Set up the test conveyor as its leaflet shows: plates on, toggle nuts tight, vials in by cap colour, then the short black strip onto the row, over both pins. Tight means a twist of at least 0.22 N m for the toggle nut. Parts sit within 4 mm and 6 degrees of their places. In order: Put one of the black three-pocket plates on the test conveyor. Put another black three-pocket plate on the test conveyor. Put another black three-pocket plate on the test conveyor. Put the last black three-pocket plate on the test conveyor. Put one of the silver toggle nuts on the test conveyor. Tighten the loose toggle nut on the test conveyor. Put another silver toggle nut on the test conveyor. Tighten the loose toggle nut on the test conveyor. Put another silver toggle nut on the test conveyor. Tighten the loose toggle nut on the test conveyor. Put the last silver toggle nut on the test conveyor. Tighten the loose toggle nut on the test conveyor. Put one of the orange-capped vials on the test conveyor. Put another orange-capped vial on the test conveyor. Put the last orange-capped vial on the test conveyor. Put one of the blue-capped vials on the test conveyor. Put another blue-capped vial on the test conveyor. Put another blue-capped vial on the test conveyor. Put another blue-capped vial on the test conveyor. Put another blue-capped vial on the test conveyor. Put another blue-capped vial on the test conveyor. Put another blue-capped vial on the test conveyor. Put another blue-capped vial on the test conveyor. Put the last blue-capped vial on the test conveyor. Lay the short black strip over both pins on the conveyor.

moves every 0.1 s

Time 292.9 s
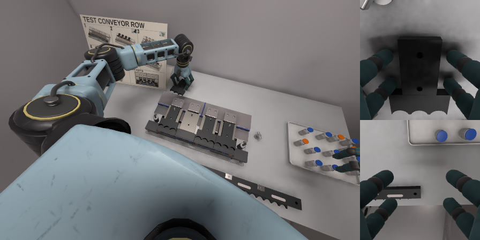C564 R621588257500600500594500467056t519464631i519536631m481536631r481464631e616544181 L502633373500600500587500451053t519534631i519465631m481466631r481535631e439568332

Lt500482496i500527493m500528493r500473493
Lt500473490i500540482m500540482r500460482
Lt500471488i500541480m500542479r500458479
hold
Lt500473490r500459480
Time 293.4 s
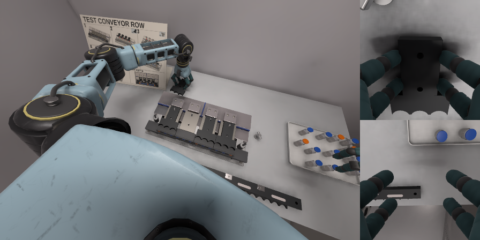C564 R621588257500600500594500466056t519464631i519536631m481536631r481464631e616544181 L502633373500600500587500451037t519527630i519473630m481473630r481527630e439568332

Lm500540480r500460480
Li500539481
hold
Lt500474491i500539482m500539481r500461482
hold
L499491499
L499477499
L499457500
L499439500
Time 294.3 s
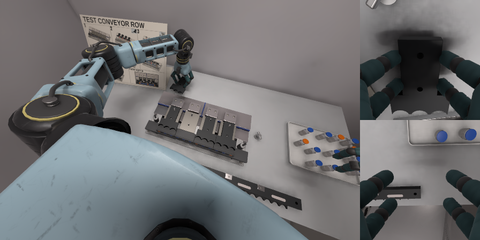C564 R621588257500600500594500467056t519464631i519536631m481536631r481464631e616544181 L502627373500600500587500451037t519527630i519473630m481473630r481527630e438565332

L499426500t500475491i500538483r500462482
L500420499
L500418499
L499417499e510467506
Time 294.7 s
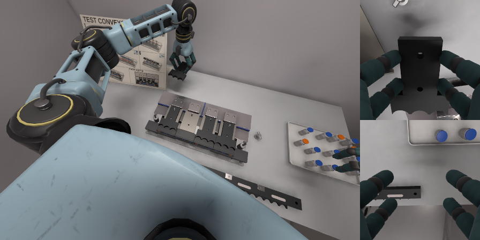C564 R621588257500600500594500467056t519464631i519536631m481536631r481464631e616544181 L502601373500600500587500451037t519527630i519473630m481473630r481527630e437557334

L501431487500499500500e502467503
L503458466500497500500e493476500
L505488446500495501500
R499499499 L507511433499494501500
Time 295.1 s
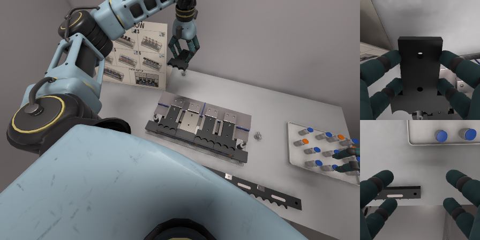C564 R621588257500600500594500467056t519464631i519536631m481536631r481464631e616544181 L504584364500600501588500453037t519527630i519473630m481473630r481527630e435548334

L508523427499494500500
L509529424498494500500
L508531423498494500500
L508531423498494500500
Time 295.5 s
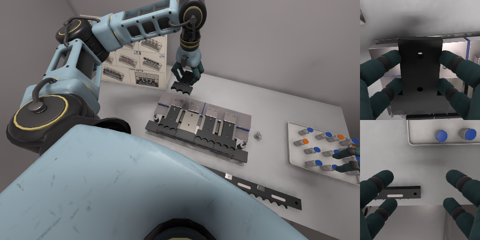C564 R621588257500600500594500466056t519464631i519536631m481536631r481464631e616544181 L507593339500600501592501460037t519527630i519473630m481473630r481527630e432553333

L508531424499495500500
L508530426499495500500
L507528436498495499500
L505525453498496499500
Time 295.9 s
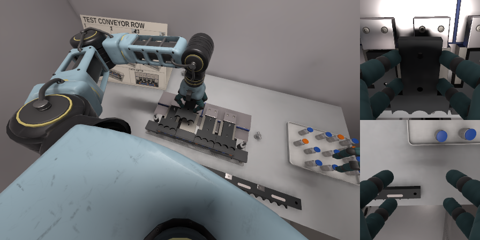C564 R621588257500600500594500466056t519464631i519536631m481536631r481464631e616544181 L510603315500600501594501465037t519527630i519473630m481473630r481527630e437558334

L502519472
L500511486
hold
hold
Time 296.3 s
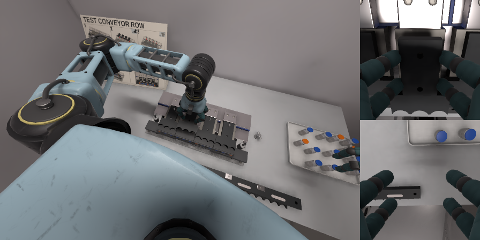C564 R621588257500600500594500467056t519464631i519536631m481536631r481464631e616544181 L511608307500600500595500467037t519527630i519473630m481473630r481527630e440561334

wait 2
L499500500
L499502500500500501500
L499504500
L499505500
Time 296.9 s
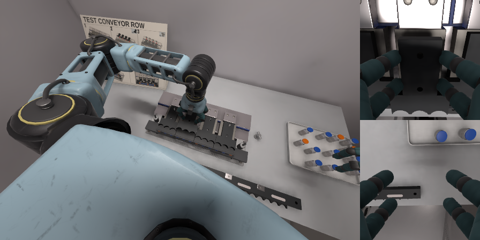C564 R621588257500600500594500466056t519464631i519536631m481536631r481464631e616544181 L511609308499600500595501467037t519527630i519473630m481473630r481527630e440562334

L499506499
L499506499
L499506499
L499506500
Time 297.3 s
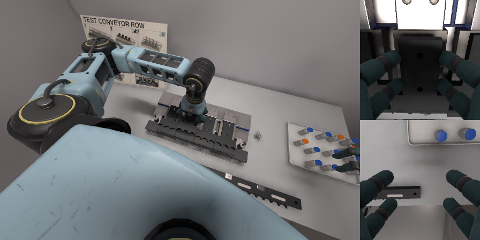C564 R621588257500600500594500466056t519464631i519536631m481536631r481464631e616544181 L511611308499600500595501467037t519527630i519473630m481473630r481527630e440563334

L499506500
L499506500
L499506500
L499506500
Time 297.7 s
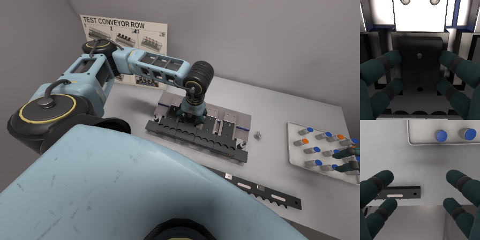C564 R621588257500600500594500467056t519464631i519536631m481536631r481464631e616544181 L511614308499600500595501467037t519527630i519473630m481473630r481527630e440563334

L499506500
L499506500
L499505500
hold
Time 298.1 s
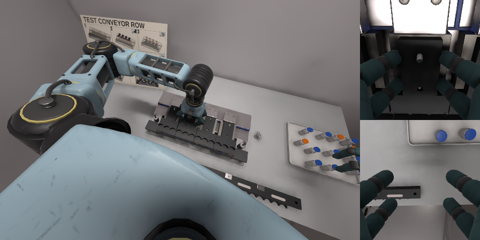C564 R621588257500600500594500466056t519464631i519536631m481536631r481464631e616544181 L511616308499600500595501467037t519527630i519473630m481473630r481527630e439564333

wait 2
Lt500487497i500521494m500521493r500479494
Lt500499500i500499500m500500501r500501500
Lt500502500i500498500m500498500r500502500
L499501500t500504500i500496500m500496500r500504500
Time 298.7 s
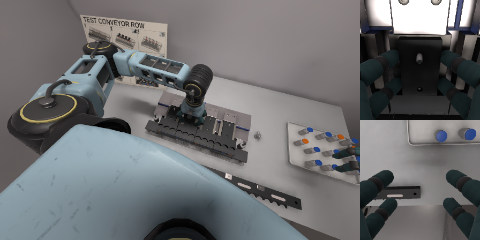C564 R621588257500600500594500467056t519464631i519536631m481536631r481464631e616544181 L511616308499600500595501467042t519529630i519471631m481471631r481529630e439564333

Lt500507500i500493500m500493500r500507500
Lt500507500i500493500m500493500r500508500
Lt500506501i500495500m500495500r500509501
Lt500502501r500505501
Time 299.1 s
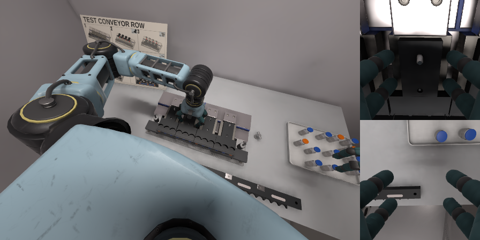C564 R621588257500600500594500467056t519464631i519536631m481536631r481464631e616544181 L511616308499600500595501467056t519537631i519464631m481464631r481537631e439564333

L499491499r500501500
L499476500500499499500r500499500
L498466510499488499500t500495500i500505500m500504500r500495500
L497465526498468500500r500495500
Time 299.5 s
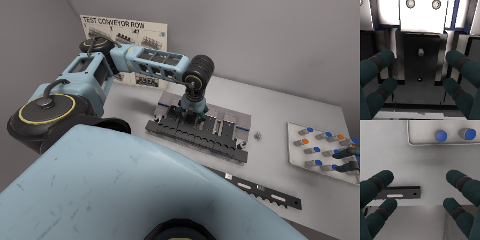C564 R621588257500600500594500467056t519464631i519536631m481536631r481464631e616544181 L511608310500600499597500475052t519534631i519466631m481465631r481535631e439562334

L496471541497450500500t500499500i500501500m500501500r500499500
L495478550496439500500t500489498i500517497m500518497r500482497e483486499
L495483554496435499500t500499500i500501500m500501500r500499500
L495485554497434498500m500499501r500501501
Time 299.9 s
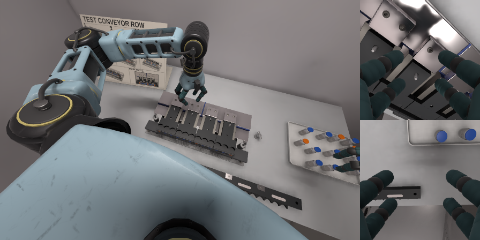C564 R621588257500600500594500467056t519464631i519536631m481536631r481464631e616544181 L510600327503600495589500545039t519529631i519473630m481473630r481527630e433557333

L495485554498434498500r500506501
L495485553498434498500i500497501
L495485553499434497500r500501500
L495485553500434496500m500499500
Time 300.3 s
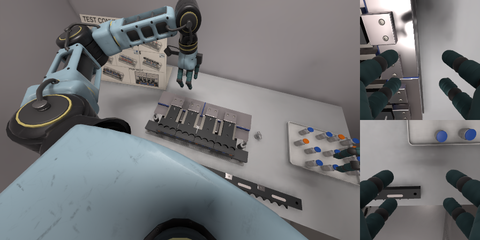C564 R621588257500600500594500467056t519464631i519536631m481536631r481464631e616544181 L509595345509600497530501595047t519531631i519469631m481469631r481532631e430555332

L495486553501434496500
L495486553501434496500
L496486553502434497500
L496486552503434497500
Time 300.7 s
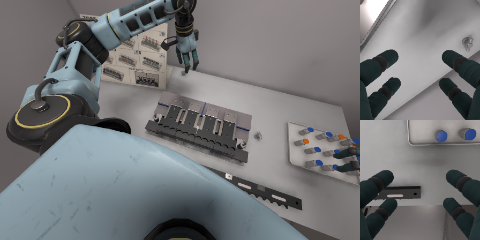C564 R621588257500600500594500467056t519464631i519536631m481536631r481464631e616544181 L507590364512599505452501588047t519531631i519469631m481468631r481532631e431553333

L497485552504434497500
L497485552505434498500
L497486552505435498500
L497488550505437499500e534488506
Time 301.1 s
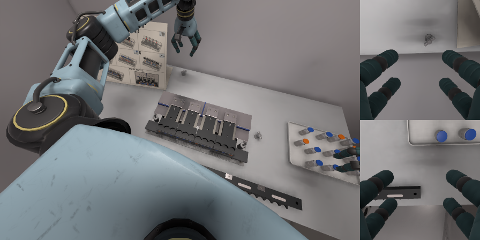C564 R621588257500600500594500467056t519464631i519536631m481536631r481464631e616544181 L506585383505599516404501528047t519531631i519469631m481468631r481532631e439551335

L498499541505447500500
L498516528504464501500
L499531515503480501500
L499541506
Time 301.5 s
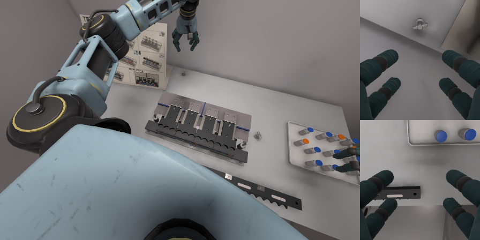C564 R621588257500600500594500467056t519464631i519536631m481536631r481464631e616544181 L505591393497598519401500486047t519531631i519469631m481468631r481532631e447550336

L499545501
L499547499
L499547499
L499546499
